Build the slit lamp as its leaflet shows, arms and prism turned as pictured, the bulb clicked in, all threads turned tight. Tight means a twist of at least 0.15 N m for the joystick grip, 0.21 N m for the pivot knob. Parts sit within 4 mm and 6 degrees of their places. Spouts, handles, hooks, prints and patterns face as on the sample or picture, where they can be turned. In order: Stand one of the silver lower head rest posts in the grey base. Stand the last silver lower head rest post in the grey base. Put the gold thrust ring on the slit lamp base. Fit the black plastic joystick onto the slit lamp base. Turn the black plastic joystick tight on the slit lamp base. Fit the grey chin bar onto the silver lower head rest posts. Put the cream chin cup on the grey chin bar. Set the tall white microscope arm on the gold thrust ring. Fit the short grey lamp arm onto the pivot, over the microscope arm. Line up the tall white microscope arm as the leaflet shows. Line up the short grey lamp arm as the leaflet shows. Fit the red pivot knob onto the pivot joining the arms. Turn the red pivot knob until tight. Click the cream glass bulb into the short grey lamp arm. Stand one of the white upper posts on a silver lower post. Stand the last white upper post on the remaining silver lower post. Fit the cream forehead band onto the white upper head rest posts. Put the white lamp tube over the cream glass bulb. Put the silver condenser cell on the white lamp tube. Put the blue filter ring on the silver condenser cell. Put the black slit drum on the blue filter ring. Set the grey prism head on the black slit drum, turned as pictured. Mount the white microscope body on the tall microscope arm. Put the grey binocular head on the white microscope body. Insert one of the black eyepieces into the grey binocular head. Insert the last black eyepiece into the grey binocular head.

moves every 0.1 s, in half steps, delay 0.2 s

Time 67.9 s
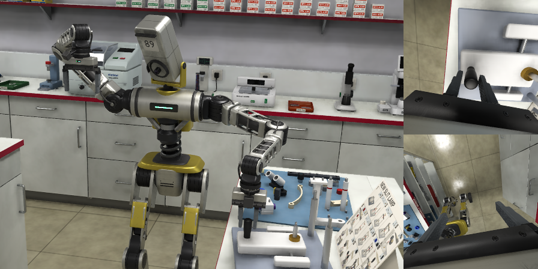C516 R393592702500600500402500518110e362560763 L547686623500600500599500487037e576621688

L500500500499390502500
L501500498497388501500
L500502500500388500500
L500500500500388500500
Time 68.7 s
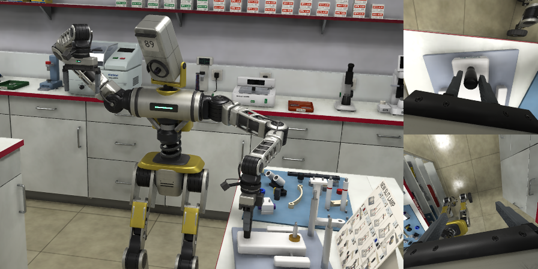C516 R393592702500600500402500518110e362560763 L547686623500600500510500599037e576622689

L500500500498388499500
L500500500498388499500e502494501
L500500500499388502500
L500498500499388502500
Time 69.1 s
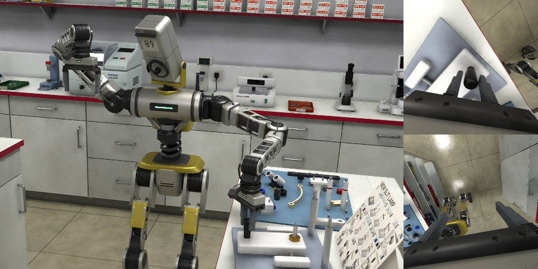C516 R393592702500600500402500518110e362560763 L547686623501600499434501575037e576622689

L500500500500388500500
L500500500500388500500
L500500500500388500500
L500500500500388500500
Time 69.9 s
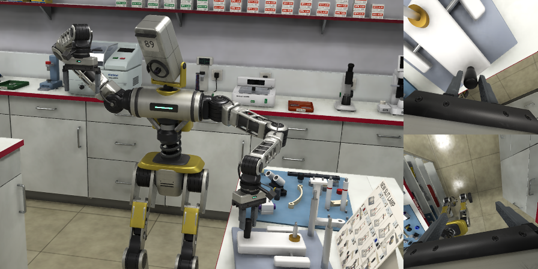C516 R393592702500600500402500518110e362560763 L547686623501600500430500428037e576623689

L500502500500388500500e500496500
L500500500500388500500
L500498500500388500500
L500500500500388500500
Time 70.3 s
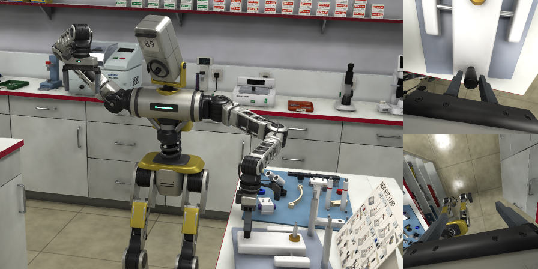C516 R393592702500600500402500518110e362560763 L547686623501600500505500400037e576623689

L500502500500396500500
L500500500500434500500
L500500500500474500500
hold
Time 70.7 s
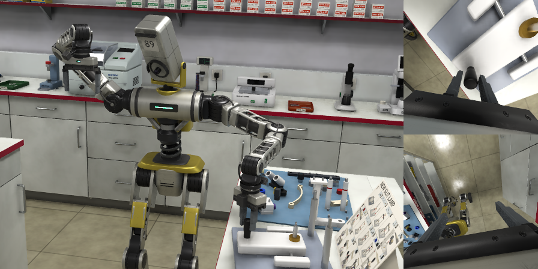C516 R393592702500600500402500518110e362560763 L547686623500600500573500431037e575624689

L500500500500500500482
hold
hold
hold
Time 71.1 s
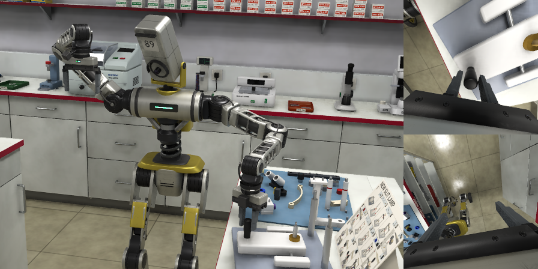C516 R393592702500600500402500518110e362560763 L547686623500600500576500435026e575624689

L500500500500508500500
L500500500500546500500
L500500500500588500490
L500500500500608500500
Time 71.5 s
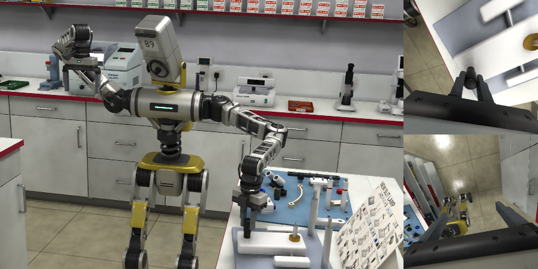C516 R393592702500600500402500518110e362560763 L547686623500600500572500431026e575624689

L500500500500612500500
L500500500500612500500
L500500500500612500500
L500500500500612500500
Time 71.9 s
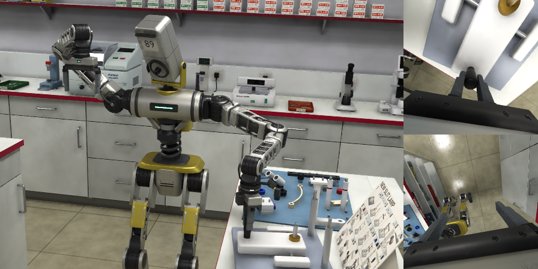C516 R393592702500600500402500518110e362560763 L547686623501600500502500400026e576624689

L500500500500612500500e501492498
L500500500500612500500
L500500500500612500500
L500500500501612498500
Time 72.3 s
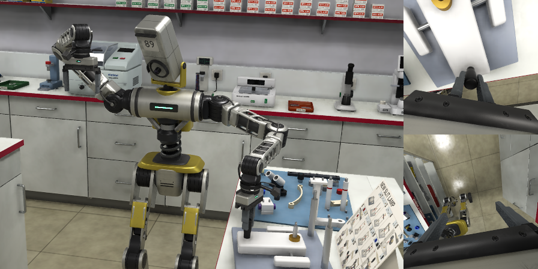C516 R393592702500600500402500518110e362560763 L547686623500600500428500430026e576623689

L500500500501612498500
L500500500501612498500
L500500500501612498500
L500500500501612498500
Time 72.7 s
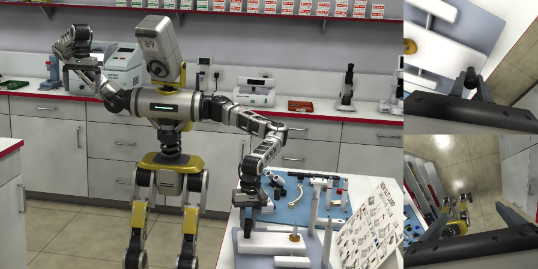C516 R393592702500600500402500518110e362560763 L547686623500600499400500505026e576623689

L500500500501612498500
L500500500501612498500
L500500500501612498500
L500500500499612497500e502492501
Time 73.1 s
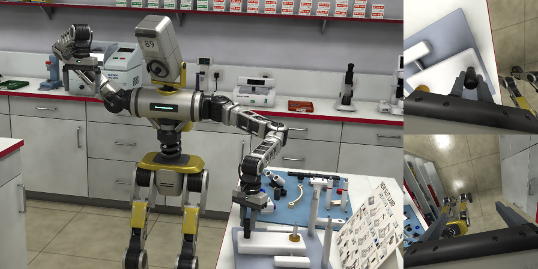C516 R393592702500600500402500518110e362560763 L547686623500600500436500577026e576623689

L500500500499612497500
L500500500499612497500
L500500500498612499500
L500500500498612499500
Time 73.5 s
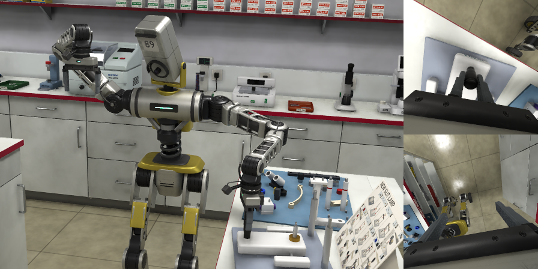C516 R393592702500600500402500518110e362560763 L547686623500600500513500599026e576622689

L500500500498612499500
L500500500498612499500
L500500500498612499500
L500500500500612500500
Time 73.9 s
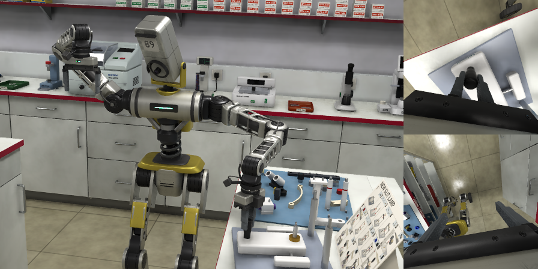C516 R393592702500600500402500518110e362560763 L547686623500600500581500558026e576622688

L500500500500604500500
L500500500498566499500
hold
L500500500500504500500
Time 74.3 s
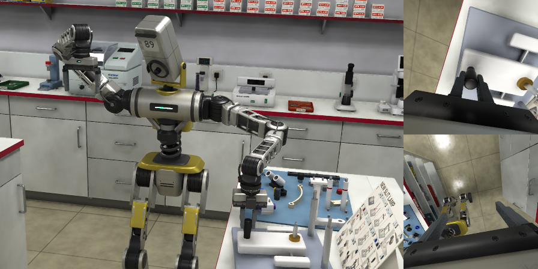C516 R393592702500600500402500518110e362560763 L547686623500600500599500486026e576622688

hold
hold
L500500500500500500511
hold
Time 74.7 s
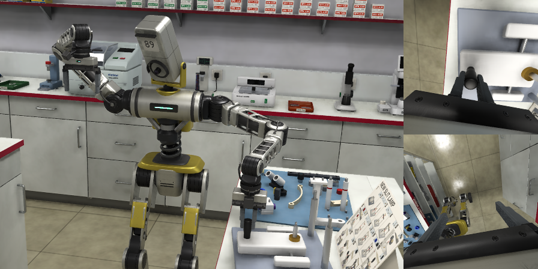C516 R393592702500600500402500518110e362560763 L547686623500600500598500481026e576622688

hold
hold
L500500500498492499500
L500500500498456499500e502494501
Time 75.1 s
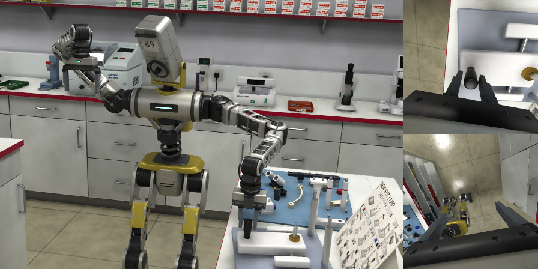C516 R393592702500600500402500518110e362560763 L547686623500600500598500481037e576622688

L500500500500416500500
L500500500500396500500
L500500500500392500500
L500500500499392502500
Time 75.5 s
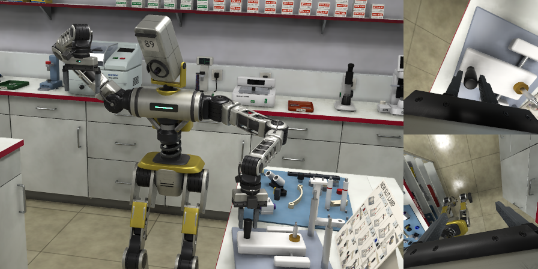C516 R393592702500600500402500518110e362560763 L547686623501600500595500531037e576621688

L500500500499392502500
L500500500500392500500
L500500500500392500500
L500500500500394500500
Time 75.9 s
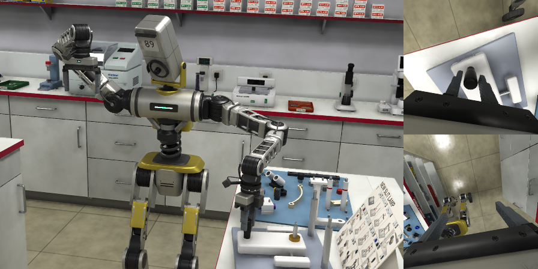C516 R393592702500600500402500518110e362560763 L547686623500600500544500590037e576622689

L500500500500394500500e500496500
L500500500498392499500
L500500500498392499500
L500500500500392500500
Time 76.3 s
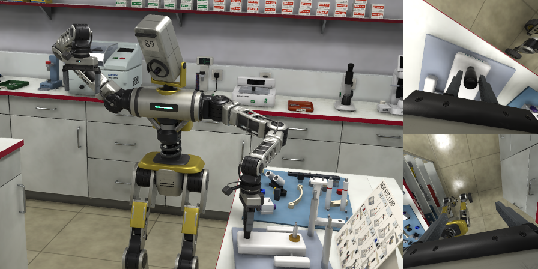C516 R393592702500600500402500518110e362560763 L547686623500600500467501595037e576622689

L500500500499392502500
L500500500499392502500
L500500500500392500500
L500500500500392500500
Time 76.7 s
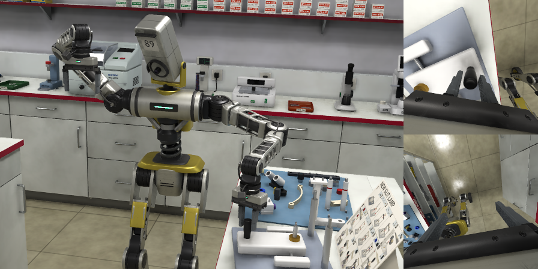C516 R393592702500600500402500518110e362560763 L547686623500600499410500543037e576623689

L500500500500392500500
L500500500500394500500e499498497
L500500500500394500500
L500500500498392499500
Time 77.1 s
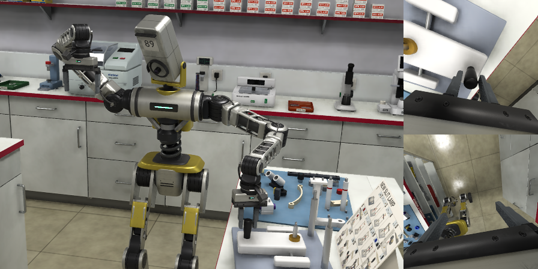C516 R393592702500600500402500518110e362560763 L547686623500600500406500466037e576623689

L500500500500392500500
L500500500500392500500
L500500500500392500500
L500500500500392500500
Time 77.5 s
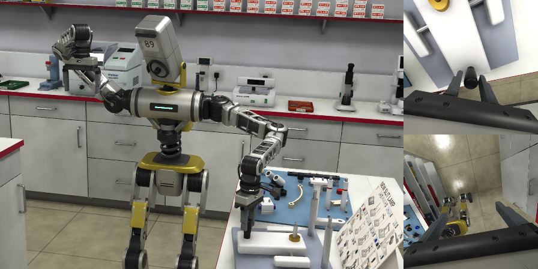C516 R393592702500600500402500518110e362560763 L547686623501600500458500409037e576624689

L500500500500400500500e500496500
L500500500500436500500
hold
hold
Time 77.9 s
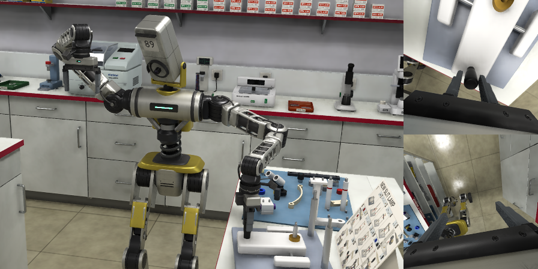C516 R393592702500600500402500518110e362560763 L547686623501600500523500403037e576623689

L500500500500500500482
hold
hold
hold
